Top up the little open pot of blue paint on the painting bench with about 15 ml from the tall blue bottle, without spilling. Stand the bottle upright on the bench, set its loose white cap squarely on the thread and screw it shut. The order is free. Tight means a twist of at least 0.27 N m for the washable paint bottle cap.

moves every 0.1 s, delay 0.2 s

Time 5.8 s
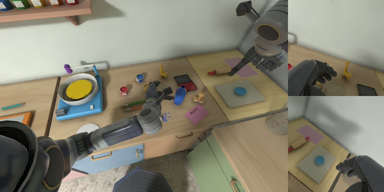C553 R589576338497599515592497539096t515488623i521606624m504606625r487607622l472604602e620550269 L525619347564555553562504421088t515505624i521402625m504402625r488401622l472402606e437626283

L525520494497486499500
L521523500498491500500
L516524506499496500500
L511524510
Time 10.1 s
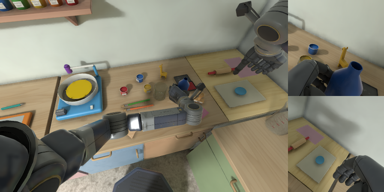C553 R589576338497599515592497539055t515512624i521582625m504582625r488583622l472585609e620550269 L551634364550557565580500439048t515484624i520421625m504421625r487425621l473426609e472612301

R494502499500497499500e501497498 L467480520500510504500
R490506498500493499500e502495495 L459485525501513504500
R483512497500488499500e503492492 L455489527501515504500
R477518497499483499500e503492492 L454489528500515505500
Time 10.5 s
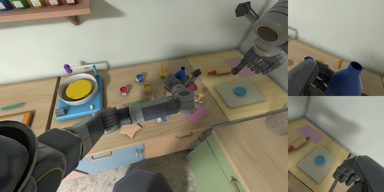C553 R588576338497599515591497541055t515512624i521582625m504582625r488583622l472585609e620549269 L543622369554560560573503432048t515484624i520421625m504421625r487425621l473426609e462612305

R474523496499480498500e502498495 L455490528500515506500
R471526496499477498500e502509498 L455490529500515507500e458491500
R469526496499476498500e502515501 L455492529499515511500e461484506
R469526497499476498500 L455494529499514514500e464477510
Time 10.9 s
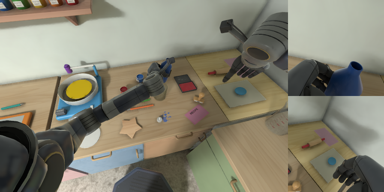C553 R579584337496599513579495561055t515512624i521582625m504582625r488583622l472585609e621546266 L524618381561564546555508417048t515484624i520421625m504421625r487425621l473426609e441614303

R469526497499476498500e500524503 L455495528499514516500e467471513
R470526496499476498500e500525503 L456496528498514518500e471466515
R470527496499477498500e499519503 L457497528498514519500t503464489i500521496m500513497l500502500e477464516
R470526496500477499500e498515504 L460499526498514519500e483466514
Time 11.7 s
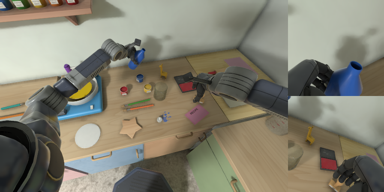C553 R553608334495600506517495598055t515512624i521582625m504582625r488583622l472585609e621561268 L486617405538591519509517402048t515484624i521421625m503421625r487425621l473427609e416591311

R471526496499476498500e493510510 L493524504500503510500e507500504
R470527496499476499500e492509512 L493524504500502510500e508502503
R470527496499477499500e490508514 L494525503501501509500e509503503
R470526496499477498500 L494525503501502509500e509502504
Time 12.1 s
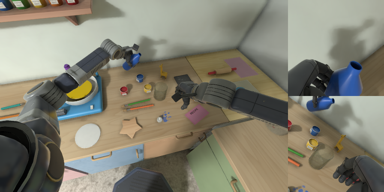C553 R539620333497600503481497598055t515512624i521582625m504582625r488583622l472585609e618566272 L479626409522596516499516401048t515484624i521421625m503421625r487425621l473428609e417588313

R473527497500479498500 L494525503500502509500
R477528497500482499500 L494524504500501509500
R484530497500488500500 L495522503500501509500
R491532497500493500500 L495519502500502508500
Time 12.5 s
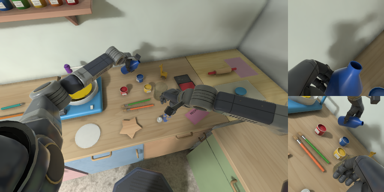C553 R527633331500600501448499586055t515512624i521582625m504582625r488583622l472585609e613569279 L476638411509598515494516401048t515484624i521421625m503421625r487425621l473428609e421589314

R497531498e493514503 L497513501501501506500
R499528499500499500500e495513501 L498507500501501503500
R500520499 L499502499
R500513498 L499500499500500501500
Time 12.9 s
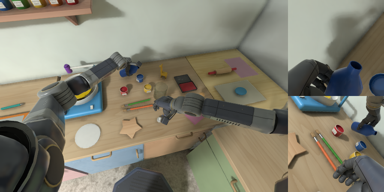C553 R522648331500600500437500578055t515512624i521582625m504582625r488583622l472585609e609578281 L473648413498599515490515402048t516484624i521421625m503421625r487425621l473428609e425591315

R501506499
R501501499
hold
hold
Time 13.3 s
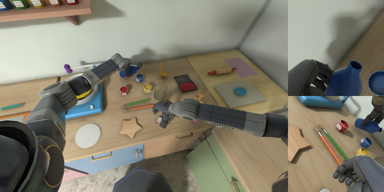C553 R522653331500600500437500578055t515512624i521582625m504582625r488583622l472585609e608580281 L473649413497599515490515402048t516484624i521421625m503421625r487426621l473428609e425591316

hold
hold
R500498498 L502497498
hold
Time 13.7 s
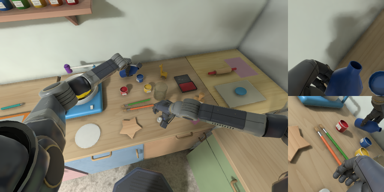C553 R522653331500600500437500578055t515512624i521582625m504582625r488583622l472585609e608580281 L473649413497599515490515402048t516484624i521421625m503421625r487426621l473428609e425591316

hold
hold
R500506499t500506500i500495500m500495500r500495500l500496500 L499498499501501500500
R500513499 L499498499502502501500
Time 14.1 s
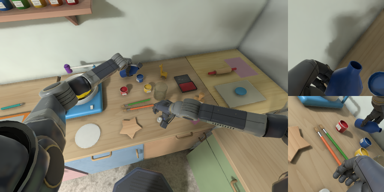C553 R522653331500600500437500578055t515512624i521582625m504582625r488583622l472585609e609580281 L473649413497599515490515402048t516484624i521421625m503421625r487426621l473428609e426591316

R500518499i500495500m500495500r500495500l500496500 L499499498501501502500
R500519499t500504500i500495500m500495500r500495500l500496500 L500499498501500503500
R500515499t500504500i500495500m500495500r500495500l500496500 L500499499501500504500
R500511499i500495500m500495500r500495500l500496500 L500499499501500504500
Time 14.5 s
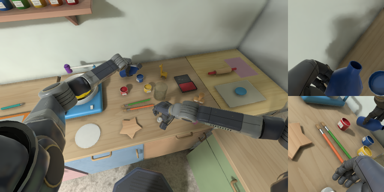C553 R522658331500600500437500578045t515517624i521577625m504577625r488578622l472581609e608584280 L473649413496599517488516402048t516484624i521421625m503421625r487426621l473428609e425591315

R500506499t500503500i500496500m500495500r500495500l500496500 L500499499501500504500
Rt500503500i500496500m500495500r500495500l500496500 L500500498501500504500
R500500499t500503500i500496500m500495500r500495500l500495500 L500500499501500505500
Rt500503500i500496500m500495500r500495500l500495500 L500500499501500505500
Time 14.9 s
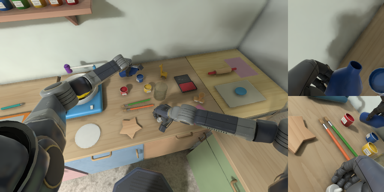C553 R522663331500600500437500578035t515521624i521571625m504571625r488572622l472575609e606587279 L472649413490598518487516402048t516484624i521421625m503421625r487426621l473428609e426591316

Rt500504500i500496500m500495500r500495500l500495500 L500499499501500504500
Ri500496500m500495500r500495500l500495500 L500499498501500504500
Rt499501500i500496500m500498500r500495500l500494500 L500499498501500504500
Rt499499500i500495500m500501500r500495500l500494500 L501500498501500504500e505496504
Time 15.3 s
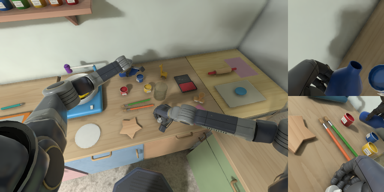C553 R522664331500600500437500578025t516524624i521565625m504564625r488564622l472569609e606587279 L472650413483597519486517402048t516484624i521420625m503421625r487426621l473428609e428591317

Rt500506499i500498499m500498499r500496500l500494500 L500500499501500504500
Rt502520495i500493497m500494498 L500499499501500505500
R500498499t503527492i499490496m500492497 L500499498501500505500
R500495499t502523493i499488496 L501499498501500504500
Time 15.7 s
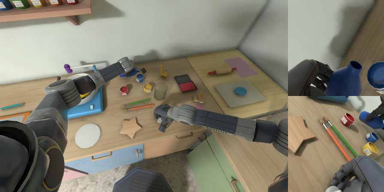C553 R522663331500600500437500578024t515524624i521563625m504564625r488559622l472562609e606587279 L472651414478595520485517403048t516484624i521420625m503421625r487426621l473428609e429590318

R500488498i499487496m501491497r500499500e502489504 L500499499501500503500
R501480498 L500499499501500503500
R501471499 L500499498501500503500
R502464499500499500500
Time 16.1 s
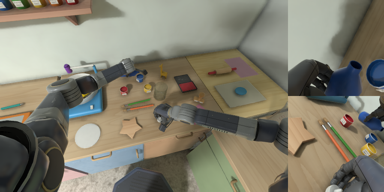C553 R522661331500600500437500578021t516528624i521564625m504564626r488558622l472560609e607585280 L472651414472594521484517403048t516484624i521420625m503421625r487426621l473428609e431589318

R508460499500495500500 L500498499500500502500
R514458499500491500500 L500498499
R522457499500487500500t502525491i500485495m500489495 L501497498501500502500
R529457499500484500500t502528489i499483494 L501498498
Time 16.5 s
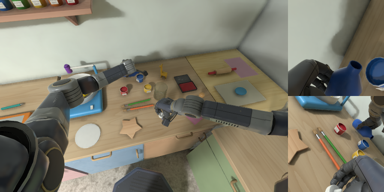C553 R524647331500600500435500576021t516528624i521564625m504564626r488557622l472560609e611575281 L471652414468592522483517403048t516484624i521420625m503421625r487426621l473428609e432589319

R532457499500482500500t503531488i499481494m501488495 L501498498501500501500
R533457499500480500500i499481493 L500498498500500502500
R536461499499479500500t502530488 L500498499500500502500
R539467499499478500500 L500498499501500502500
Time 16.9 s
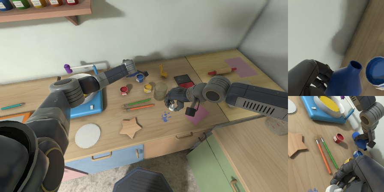C553 R535628331501600501419500559020t516528624i521564625m503563626r488557622l472560609e618555273 L472651414466591523483518403048t516484624i521420625m503421625r487426621l473428609e432590319

R543477499499477500500e506512488
R548487499499476500500e503512493 L500499499500500501500
R551494500499475500500e500512499 L499498499500500502500
R552499500499474500500e497508506 L500498499501500502500
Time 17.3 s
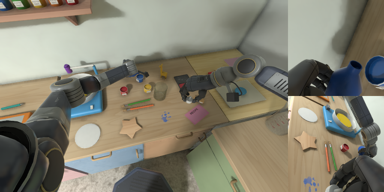C553 R552613331501600501405500530020t516528624i522563625m504564626r488557622l472560609e623558264 L472651413464590523482518403048t516484624i521420625m503421625r487426621l473428609e433589319

R549502499499476500500e495503511 L500499498501500502500
R544501499499479500500e495499511 L500499498
R532501499499484499500 L500498499500500501500
R520501498499490499500 L500498499500500502500
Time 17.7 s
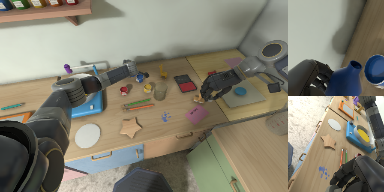C553 R574612332499600501400500493020t516528624i522563625m504564626r488557622l472560609e623562264 L471652413461589523482518403048t516484624i521420625m503422625r487426621l473428609e434589319

R509500498500495499500
Rt502523492i499485495m500489496
R500500499t502521494i499487496m500490496
hold
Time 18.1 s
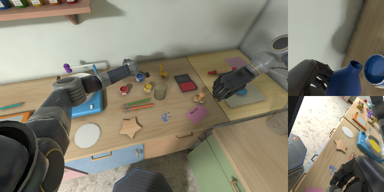C553 R584611332499600500403500476020t516528624i522563625m504564626r488557622l472560609e622560267 L471650413460588524481517403048t516484624i521420625m503422625r487426621l473428609e434589320

Rt501521493 L499499499
hold
R499500498
L499499499
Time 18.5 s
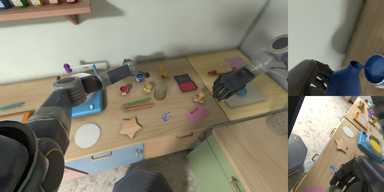C553 R584611332500600500403500476021t516528624i522564625m503563626r488557622l472560609e622560267 L471650414460588524481517403048t516484624i521420625m503422625r487426621l473428609e434589320

hold
hold
L499498498
hold
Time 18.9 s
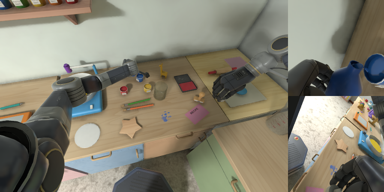C553 R584611332500600500403500476021t516528624i522564625m503563626r488557622l472560609e622560267 L471651414460588524481517403048t516484624i521420625m503422625r487426621l473428609e434589320

hold
L500498499
hold
hold
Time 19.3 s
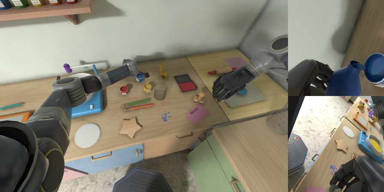C553 R584611332500600500403500476021t516528624i522564625m503563626r488557622l472560609e622560267 L471651413460588524481517403048t516484624i521420625m503422625r487426621l473428609e434589320

hold
hold
hold
hold
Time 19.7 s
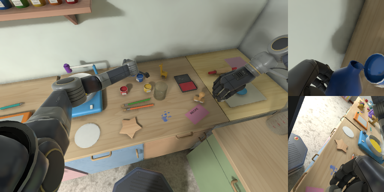C553 R584611332500600500403500476021t516528624i522564625m503563626r488557622l472560609e622560267 L471651414460588524481517403048t516484624i521420625m503422625r487426621l473428609e434589320

hold
hold
hold
hold
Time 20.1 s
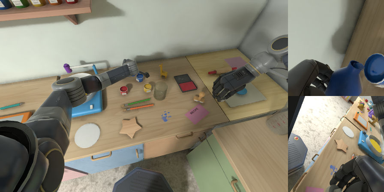C553 R584611332500600500403500476021t516528624i522564625m503563626r488557622l472560609e622560267 L471651414460588524481517403048t516484624i521420625m503422625r487426621l473428609e434589320

L500498498501500502500
L500497498501500504500
hold
hold
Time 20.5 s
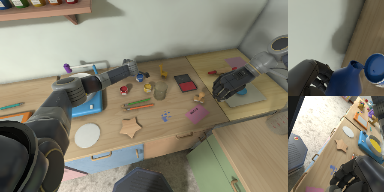C553 R584611332500600500403500476021t516528624i522564625m503563626r488557622l472560609e622560267 L471651414459588524481518403048t516484624i521420625m503422625r487426621l473428609e434589320

L499498499
hold
L500498499
hold
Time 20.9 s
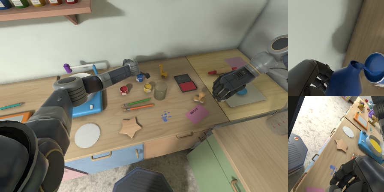C553 R584611332500600500403500476021t516528624i522564625m503563626r488557622l472560609e622560267 L471650413457587524481517403048t516484624i521420625m503422625r487426621l473428609e435589320

hold
hold
hold
hold
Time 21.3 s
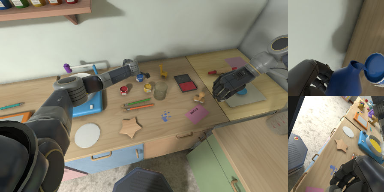C553 R584611332500600500403500476021t516528624i522564625m503563626r488557622l472560609e622560267 L471650414457587524481517403048t516484624i521420625m503422625r487426621l473428609e435589320

hold
hold
hold
Rt500521493i498486495m501490495
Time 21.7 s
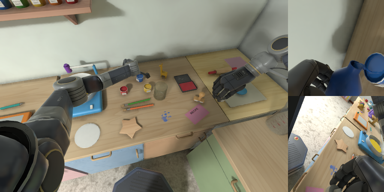C553 R584611332500600500403500476021t516528624i522564625m503563626r488557622l472560609e622560267 L471650414457587524481517403048t516484624i521420625m503422625r487426621l473428609e435589320

hold
hold
hold
hold
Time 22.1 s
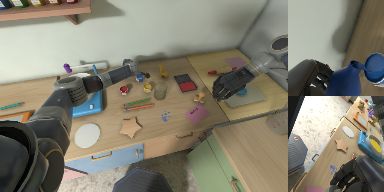C553 R584611332500600500403500476021t516527624i520563625m503563625r488557622l472560609e622560267 L471650414457587524481517403048t516484624i521420625m503422625r487426621l473428609e435589320

hold
hold
hold
hold
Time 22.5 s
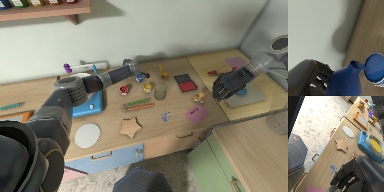C553 R584611332500600500403500476021t516527624i520563625m503563625r488557622l472560609e622560267 L471650414457587524481517403048t516484624i521420625m503422625r487426621l473428609e435589320

hold
hold
hold
hold
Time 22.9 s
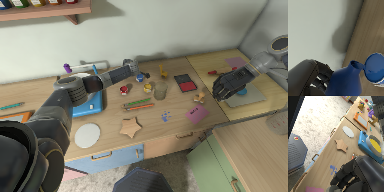C553 R584611332500600500403500476021t516527624i520563625m503563625r488557622l472560609e622560267 L471650414457587524481517403048t516484624i521420625m503422625r487426621l473428609e435589320

hold
hold
hold
hold
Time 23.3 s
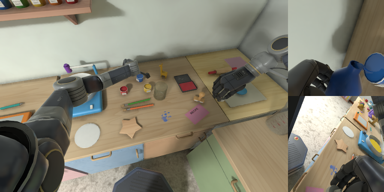C553 R584611332500600500403500476021t516527624i520563625m503563625r488557622l472560609e622560267 L471650414457587524481517403048t516484624i521420625m503422625r487426621l473428609e435589320

hold
hold
hold
L499498499500500499500
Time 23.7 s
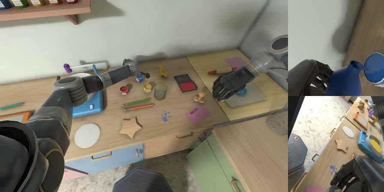C553 R584611332500600500403500476021t516527624i520563625m503563625r488557622l472560609e622560267 L471650414457587524481517403048t516484624i521420625m503422625r487426621l473428609e435589320

L498499499499500493500
L498498499498500488500
L498497499498500489500
L499497498499500492500
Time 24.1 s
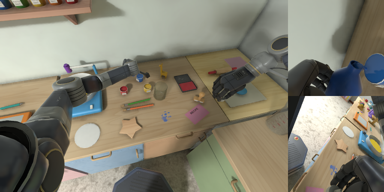C553 R584611332500600500403500476021t516527624i520563625m503563625r488557622l472560609e621560267 L471650414460589523482517403048t516484624i521420625m503422625r487426621l473428609e434589320

Rt499522493i500487496m501491497 L500497498498500491500
L500495499498500490500
L500495499499500491500
L500496499499500494500
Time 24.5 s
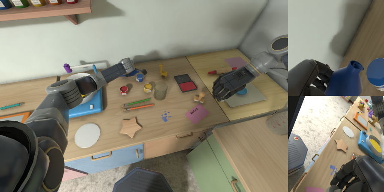C553 R584611332500600500403500476021t515527624i520563625m503563625r488557622l472560609e622560267 L471650413474594521484517403048t516484624i521420625m503422625r487426621l473428609e429590318

L500497499499500497500
hold
hold
Rt502521494m501489496
